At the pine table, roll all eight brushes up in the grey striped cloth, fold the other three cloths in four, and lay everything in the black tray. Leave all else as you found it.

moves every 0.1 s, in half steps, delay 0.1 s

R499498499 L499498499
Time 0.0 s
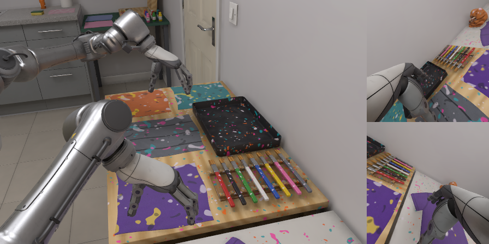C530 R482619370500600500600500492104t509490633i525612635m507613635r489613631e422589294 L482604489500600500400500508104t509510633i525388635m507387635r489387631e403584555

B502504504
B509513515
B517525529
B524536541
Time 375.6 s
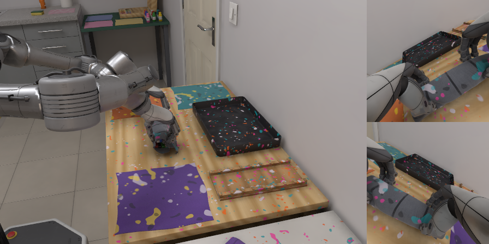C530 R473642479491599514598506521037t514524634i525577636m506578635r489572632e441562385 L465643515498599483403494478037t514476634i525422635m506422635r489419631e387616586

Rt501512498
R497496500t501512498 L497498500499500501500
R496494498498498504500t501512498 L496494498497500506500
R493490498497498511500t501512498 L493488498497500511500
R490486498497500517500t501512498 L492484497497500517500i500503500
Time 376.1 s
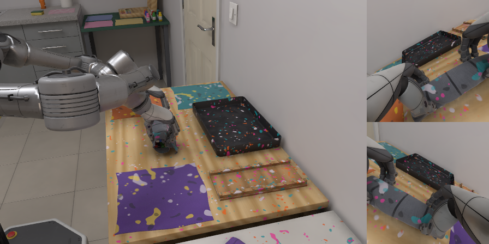C530 R473642479489599513597508522037t514524634i525577636m506578635r489572632e441561384 L464642515495598482403491478037t514476634i525422635m506422635r489419631e388616586

R489482497497500520500t501512498 L490482498497500520500
R489480497495500524500t501512498 L489480497495500524500
R486480497497500525500t501512498 L489478497495502524500t500493499i500504499
R487482498495500524500t501512498 L489478497495502524500t501492499i500505499r500501500
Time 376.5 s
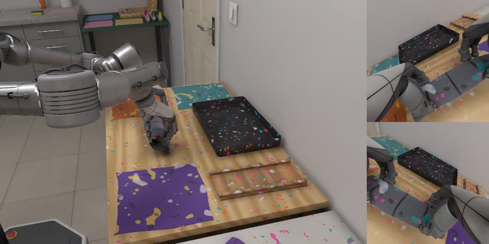C530 R470638478473596510595524521037t514524634i525577636m506578635r489572632e441560385 L462639514480596479406475478037t514476634i525422635m506422635r489419631e391612584

R490484498497498520500t501512497 L489482497495500518500t501491498m500503499
R492488500497498514500t501512497 L492488500497500514500t501490498i499506499
R493494498498500507500t501512498 L494492500t501488498i499507499m500504499r500501500
R494496500500500503500t501512498 Lt501489498
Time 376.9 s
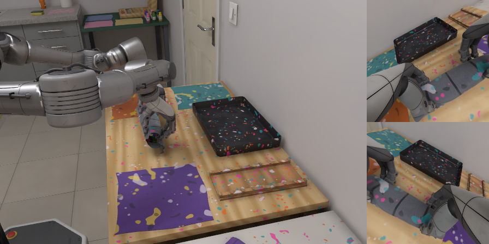C530 R468636478461592507591536521037t514524634i525577636m506578635r489572632e441560386 L460636514468592476409463480037t514475634i525422635m506422635r489420631e394609583

Rt501512498 L499496499500500500500t500492499i500505499m500503499
Rt501512498 Lt500495500i500503500m500502500
Rt501512498 Lt500495499
Rt501512498 L497498500t500495499
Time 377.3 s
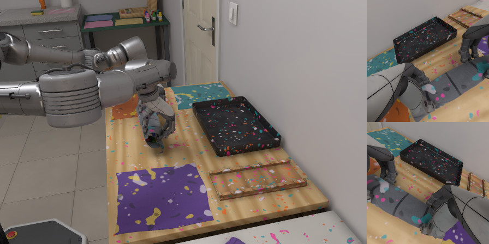C530 R468636477461592507591537521037t514524634i525577636m506578635r489572632e441560386 L460636514467591476410462480037t514475634i525422636m506422635r489421631e394608583

Rt501512498 Lt500494499i500504499m500503499
Rt501512498
Rt501512498
Rt501512498
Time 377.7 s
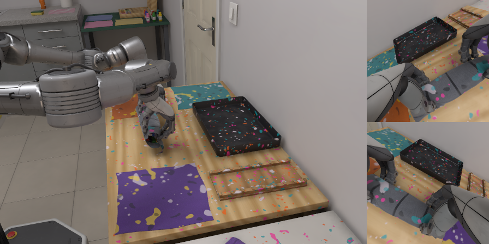C530 R468636477461592507591537521037t514524634i525577636m506578635r489572632e441560386 L460636514467592476410463480037t514476634i525423635m506422635r489421631e394608583

R500500500t501512498
R500504500500500503500t501512497 L500504500500500503500
R501510501498500504500t501512497 L501510501
R504514502498500504500t501512498 L504514502498500504500
R507514502498500504500t501512498 L504514502498500504500
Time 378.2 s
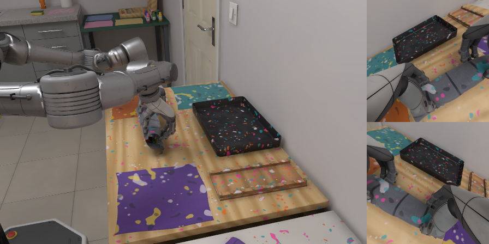C530 R468637478459591507590539520037t514524634i525577636m506578635r489572632e441561387 L460637514466591476410461480037t514476634i525422635m506422635r489421631e395609582

R510510502t501512498 L507510502500502503500
R513508502t501512498 L511508503
R517506503t501512498 L517506503
R521504505t501512498 L521504505t501493499
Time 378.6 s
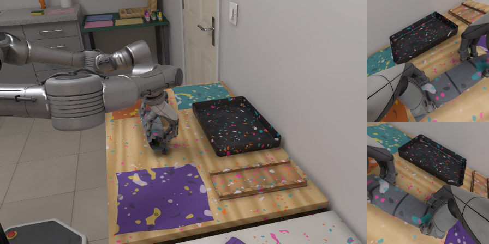C530 R470640478457590506589541520037t514524634i525577635m506578635r489572632e442564388 L462640514464590476411459481037t514476634i525422635m506422635r489421631e395609581

R521504505t501512498 L522504506t501493499
R521504505t501512498 L522504506t500494499
R521504505t501512498 L521504505500500497500
R521504505502500496500t501512498 L521504505502500496500t501493499
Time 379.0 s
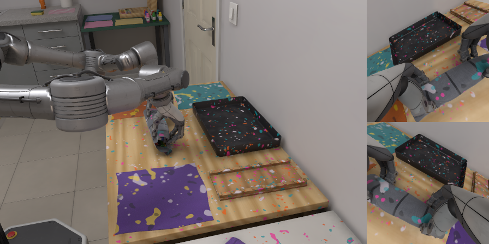C530 R475641479457590506589541520037t514524634i525577635m506578635r489572632e443566391 L467641515464590476411459481037t514475634i525422635m507422635r489421631e397609579

R521502505502500493500t501512498 L521504505502500493500t501492498i499505499m500503499
R521502505502500493500t501512498 L521502505502500493500t501491498i499506499m500504499r500501500
R520504503502500493500t501512497 L518502505502500493500t501490498
R517504503502500490500t501512497 L518504505502500490500t501489498i499507499
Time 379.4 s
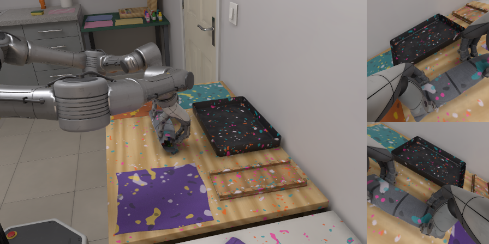C530 R480642480460591507590538521037t514524634i525577636m506578635r489572632e443567393 L472642517467591477410462480037t514475634i525422635m507422635r489421631e398608578

R515504505502500487500t501512498 L515506505502500487500t501488498i499508499m500505499r500501500
R513506505503500486500t501512498 L511506503503500486500t501488498
R510508502503500486500t501512498e501498504 L508506503503500486500t501488498
R508508500503500486500t501512498 L510508502502500484500t501488498r500501500
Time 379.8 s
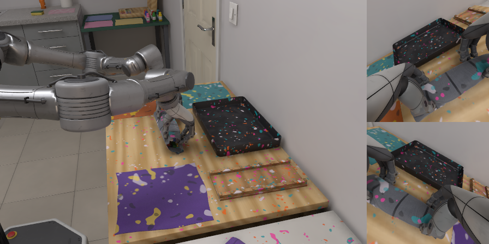C530 R485644481468594508593530521037t514524634i525577635m506578635r489572632e444567393 L476644518474594479407470480036t514475634i525423636m507422635r489422631e397609578

R507504502503500486500t501512498 L507506502502500487500t501487498
R504502502502500490500t501512498 L501504501502500490500t501487497
R500500500502500496500t501512498 L500500500t501487497r500501500
Rt501512498 Lt501487497m500505499
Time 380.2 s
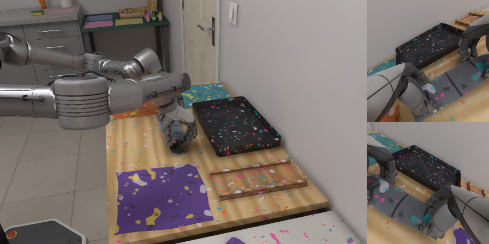C530 R487646482476597510595521522037t514524634i525577635m506578635r489571632e443566393 L479646518482596480405478479036t514475634i525422636m507422636r489423631e395612579

R497498500t501512498 Lt501487497i500508498
Rt501512498 Lt501487497
Rt501512498 Lt501487497
Rt501512498 Lt501487498r500501500
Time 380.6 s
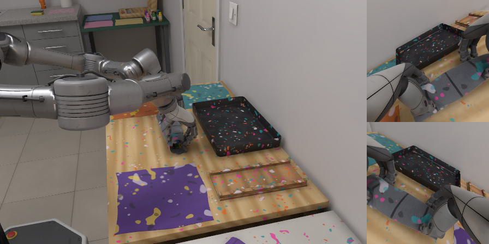C530 R487646482476597511595521521037t514524634i525577635m506578635r489571632e443566393 L479646518483597480404479479035t514475634i525424635m507423636r489423631e395612579

R499500501500500497500t501512498 L499500501501500499500t501487498
R500502500t501512497 L500502500500500497500t501487498
R500504500502500496500t501512497 L501504501500498494500t501487497m500505499r499501500
R501506501503500494500t501512497 L501506501502498493500t501486497
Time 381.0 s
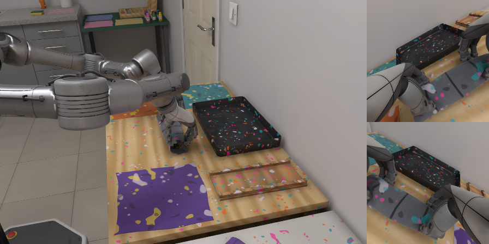C530 R487646482478597511596520521037t514524634i525577635m506578635r489571632e443566393 L479646518484597480404480479035t514475635i525424635m507423636r489423631e395612579

R501506501502500493500t501512498 L501508501502500493500t501486497
R501506501500500494500t501512498 L503508500502500493500t501486497r500502500
R501504501500500494500t501512498 L503506503t501486497
R500504500t501512498 L501504501500500497500t501486497
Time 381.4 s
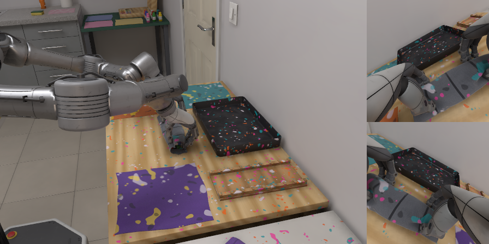C530 R488648482482598512597515521037t514524634i525577635m506578635r489571632e443567393 L480648518489598482404485478035t514475635i525425635m507423636r488424631e394614579

R497498500500500500500t501512498 L497498500500500500500t501486497
Rt501512498 Lt501486497r500502500
Rt501512498 Lt501486497
Rt501512498 Lt501486497
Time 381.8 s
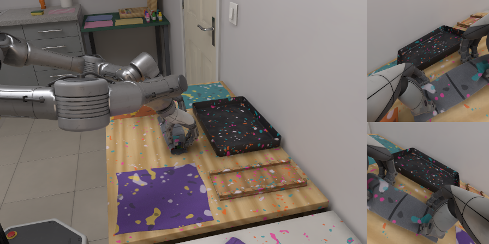C530 R488648482483598512597515521037t514524634i525577635m506578635r489571632e443567393 L480648518489598482404485478035t514475635i525425635m507423636r488424632e394614579

Rt501512498 Lt501486497
Rt501512498 Lt501486497r500503499
Rt501512498 Lt501486497
Rt501517496i499489498m500495499 Lt502482496i499509499m499506499
Rt502527492i499484496m500492498 Lt502478494i499511498m499507498
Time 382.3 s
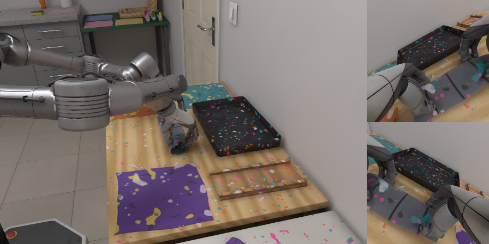C530 R488648482483598512597515521037t514524634i525577635m506578635r489571632e443567393 L480648518489598482404485478035t514475635i525425635m507423636r488425631e394614579

Rt503529491i499483496m500491498 Lt502478494
R497498500501500499500t502520495i499487497m500494499r500501500 L497500500t501485496i499507498m500505498r500502500
R494498500500500497500t500504499i500497499m500498500r500506500 L496500498500500497500t500495499i499501499m500501499r500499500
R493496498500500497500t499495501i500502500m500502500r500509500 L496500498502500496500t500503500i500496500m500497500r500495500
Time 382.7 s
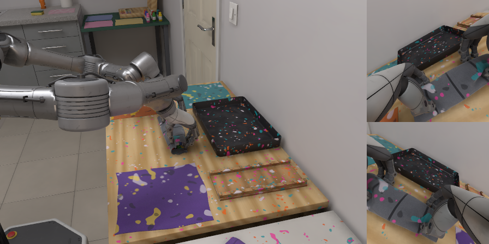C530 R489648482483598513597514521036t515526634i525577636m506578635r489572632e443567392 L480648519489598482404485478035t514475634i525425635m506424635r488425631e394614579

R494496500502500496500t499497501i500501500m500500499r500506500 L496498498502500496500t500501500i500497500m500498500r500497500
R497498500502500496500t499494500i500504500m500504500r500506500 L496498498500500494500t499504500i500494500m500496500r500494500
R496498498502498496500t500498500i500501500m500501500r500501500 L497498500500500494500t500502500i500498500m500498500r500498500
R496496498502498496500t499496500i500504500m500504501r500504500 L496498501502500496500t499504500i500496500m500496500r500495500
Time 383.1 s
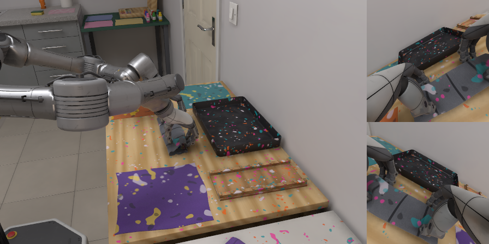C530 R488648482486598513597511521043t514521634i525580636m506581635r489581632e443566392 L480648518493598482403489478042t514478634i525420635m506420635r488420632e393615580

R496496498500500494500t500499500i500501500m500501500r500501500 L494498500502500496500t500501500i500499500m500499500r500499500
Rt499497500i500504500m500504500r500504500 L496498498t499504500i500496500m500496500r500496500
R497494500500500497500t500499500i500501500m500501500r500501500 L497494500499500496500t500501500i500499500m500499500r500499500
R496488498500500497500t499496500i500504500m500504500r500504500 L497486500502500496500t499504500i500496500m500496500r500496500
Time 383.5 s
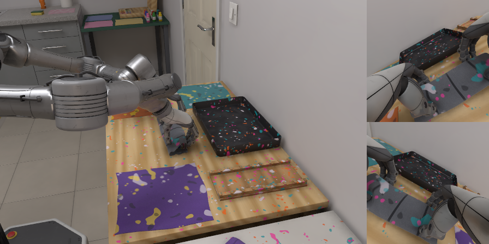C530 R488648482489598513597508522049t513518634i525583636m506584635r489584632e443566391 L479648518495598483403492478048t513481634i525417635m506417635r488416632e392616580

R494476497502500496500t500499500i500501500m500501500r500501500 L494478500502500496500t500501500i500499500m500499500r500499500
R493466498499500496500t499496500i500504500m500504500r500504500 L494466500502502496500t499505500i500496500m500496500r500496500
R493460498499500496500t500499500i500501500m500501500r500501500 L493460501503502497500t500501500i500499500m500499500r500499500
R496460498499500496500t499496500i500504500m500504500r500504500 L493462504503500497500t499504500i500496500m500496500r500496500
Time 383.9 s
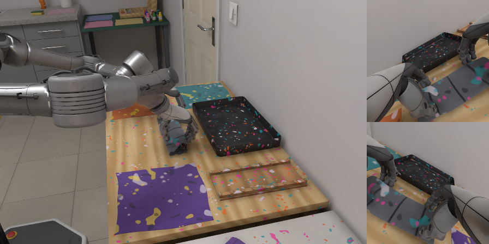C530 R487643482492599513597505522055t513515635i525586636m506587636r489587632e442563390 L479643518499599484402495479054t513484634i525414635m507414635r488413632e392615581

R492466497t500499500i500501500m500501500r500502500 L490468504t500501500i500499500m500499500r500499500
R483474497497500497500t499496500i500504500m500504500r500505500 L482474501504500499500t499504500i500496500m500496500r500496500
R470478495496500496500t500499500i500501500m500501500r500501500 L469478499504500499500t500501500i500499500m500499500r500499500
R455482491496500496500 L453480498504500499500
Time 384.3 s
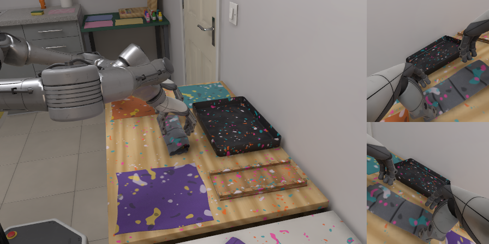C530 R485636481495599512598503522061t512513635i525589636m506590636r489590632e442559388 L476637519500599487402497478060t512487634i525411635m507411635r488410632e392612583

R439482486494500497500t500503500i500497500m500497500r500497500 L438482496504500499500t500498500i500503500m500503500r500503500
R427482484494500497500t500504500i500498500m500499500 L425484494507500499500t500495499m500501500e485498519
R418484484494500497500t500500499i500500499r500500499 L417486494508500500500t500500499i500501500r501500500
R413486484493500498500t500501500i500498500m500497500r500497500 L412486492508500500500t500498500i500502500m500503500r500502500
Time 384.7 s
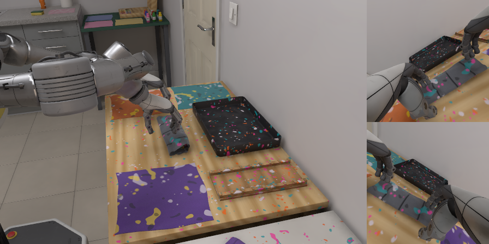C530 R472633478498600509598500521057t513515635i525588636m506588636r489588632e440554385 L463633518502600491402500478056t513485634i525413635m507412635r488412632e389612586

R413486484493500498500t501504500i500495500m500495500r500495500 L412486492507500502500t501496500i500505500m500505500r500505500
R415488484493500498500m500495500 L414488494507500502500m500505500
R421490484493500498500t501504500i500495500m500495500r500495500 L418490493507500502500t500494500m500501500r500506500e493498510
R430492487493500498500t501504500i500496500m500496500r500496500 L428492491t500501500i500501500m500501500r500501500e500470520
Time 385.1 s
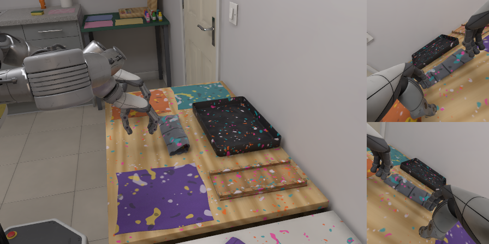C530 R455630474500600505598499521049t513518634i525583635m506584636r489584631e439550384 L445631517502600496403501478048t513481634i525417635m507417635r488417632e386614589

R441494490t500508498i500496499m500497499r500495500 L441492493504502502500t500499500i500503500m500504500r500503500e504454524
R456496492497498500500t500500499i500499500m500499500r500499500 L458496496t501496500i500505500m500505500r500503500e505460517
R473496495t500501500i500498500m500497500r500498500 L473498498t501496500i500504500m500505500e503476509
R486498497t500503500m500499500 L487498498501500501500t500496500m500501500e503488503
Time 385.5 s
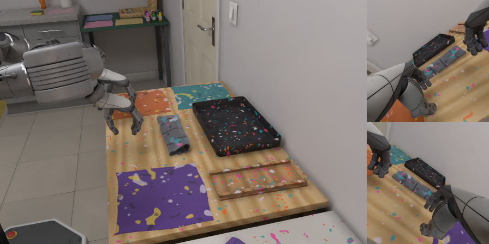C530 R444629471501600503597498522041t514522633i525580635m506580635r489580631e439548385 L434630516503600498402502478041t514478634i525421635m506421635r488420632e386607593

Rt501515498i499492499m500496499 Lt500491498i500505499m500503499e503494500
Rt500500501i500499500m500499500 Lt500499500i500501500m500501500
Rt499497501 Lt500502500i500499500m500500501
L497498500t499504501m500499500 B500499500
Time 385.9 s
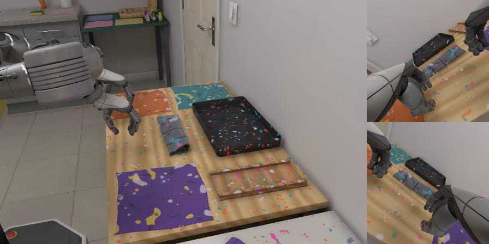C530 R443629471501600502598499522032t515528634i525575635m506577635r489578631e439548386 L434630516502600499402502478033t515473633i525424635m506423635r488421632e387606593

B500492500
B500481500
B500469500
B500459500
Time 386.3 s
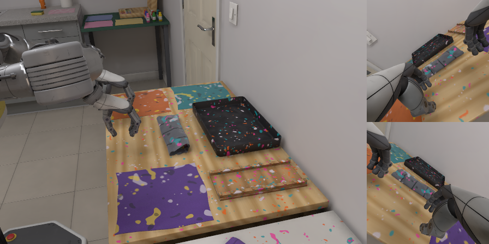C530 R444629467501600502597499522038t514524634i525577635m506578635r489578631e440548382 L434630512502600498402502478038t514476634i525422635m506422635r488421632e387606590

B500450500
B500442500
B500436501
B500433501
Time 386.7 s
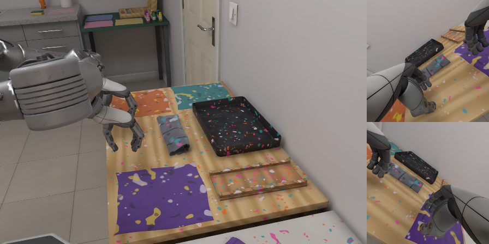C530 R449629445501600502598499522038t514524634i525577635m506578635r489578631e444548362 L439630489502600498402502478038t514476634i525422635m506422635r488421632e392606570

L499498496 B500433500
B500434500
B501438500
B500444500
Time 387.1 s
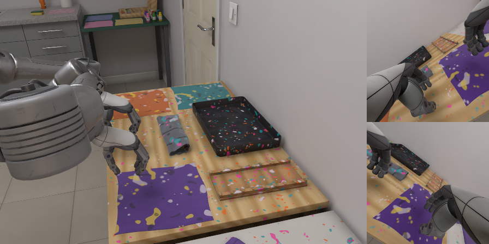C530 R455629417501600503597499522038t514524634i525577635m506578635r489578631e450548335 L445630462502600499402502478038t514476634i525422635m506422635r488421632e398606543

B500452500
B500461500
B500471500
B500483500
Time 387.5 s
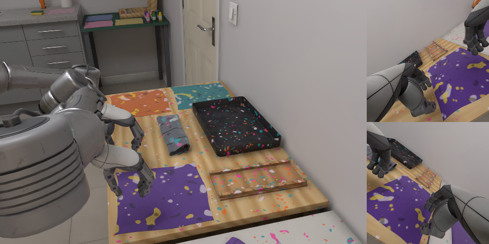C530 R460629398501600503597499522038t514524634i525577635m506578635r489578631e455548315 L450629443502600499402502478038t514476634i525422635m506422635r488421632e402606522

hold
hold
hold
hold
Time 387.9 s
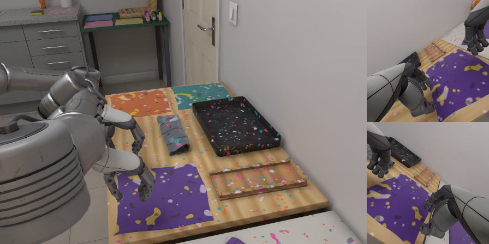C530 R460629396501600502597499522038t514524634i525577635m506578635r489578631e456548311 L450630441502600499402502478038t514476634i525422635m506422635r488421632e403606518

hold
hold
hold
hold
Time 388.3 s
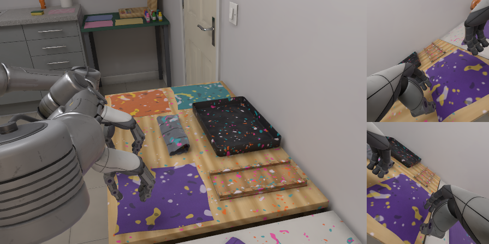C530 R460629396501600502597499522038t514524634i525577635m506578635r489578631e456548310 L450630440502600499402502478038t514476634i525422635m506422635r488421632e403606518

R494508500 L497508500
R493518498500502500500 L496518498500502500500
R490532498500504500500 L494532500500504500500
R486544500500506500500 L494542500500506500500
